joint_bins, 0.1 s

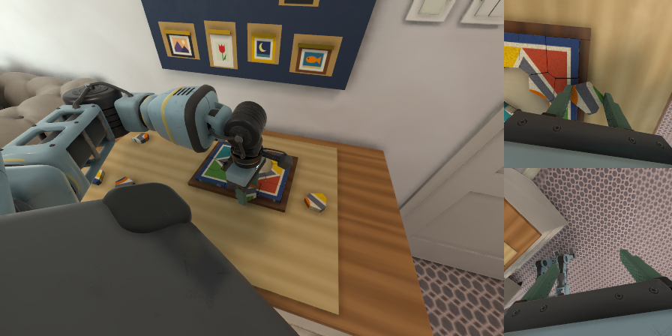R joints 39 122 11 108 126 -96 21, 376 -446 333, 0 0 -100, 0 -100 0, 110. L joints 109 63 -81 126 -97 91 -12, 421 277 65, 1 0 -100, -96 -27 -1, 55. Torso joints 335. Base. Head 43 46. Camera 196 55 477, 51 48 -71, 68 -73 0

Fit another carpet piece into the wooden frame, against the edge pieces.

128 128 128 128 128 128 128 255 128 133 127 121 129 126 85 123 129 128 128 128 128 128
